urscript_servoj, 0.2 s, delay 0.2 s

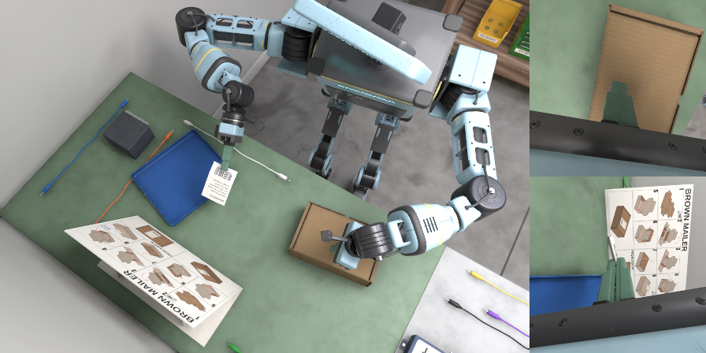R joints 135 81 -100 140 43 -56 -24, 513 -298 188, 87 15 -48, 47 9 88, 0. L joints 120 23 -79 73 100 -86 -40, 605 74 129, 0 -33 -94, -100 0 0, 0. Torso joints 385. Base. Camera 908 50 1232, -36 -20 -91, -40 92 -5
servoj([2.3585, 1.4095, -1.7515, 2.4397, 0.7465, -0.9788, -0.4269]) # right
rq_move(255) # right
servoj([2.0926, 0.3992, -1.3870, 1.2666, 1.7501, -1.4981, -0.6956]) # left
rq_move(255) # left
set_torso([0.385])
set_base([0.000, 0.000, 0.0000])

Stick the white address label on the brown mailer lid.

servoj([2.3437, 0.9858, -1.7400, 2.4281, 0.6441, -1.2369, -0.1032]) # right
servoj([2.0937, 0.3993, -1.3863, 1.2668, 1.7506, -1.4986, -0.6952]) # left
rq_move(254) # left
